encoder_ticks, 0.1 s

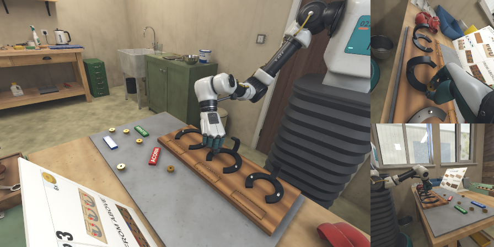R joints 13 21 100 51 -88 -48, 458 -255 52, 0 0 -100, 54 84 0, 8, tips 14 29 125, 15 61 126, 6 44 71, -10 40 62, -21 39 57. Torso joints 442. Base. Camera 910 15 447, -64 -59 -50, -70 71 5
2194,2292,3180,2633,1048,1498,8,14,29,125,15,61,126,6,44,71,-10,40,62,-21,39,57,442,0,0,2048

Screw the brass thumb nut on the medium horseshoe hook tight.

2160,2283,3222,2570,1098,1610,0,18,56,115,20,36,115,6,44,68,-10,40,59,-20,39,55,442,0,0,2048
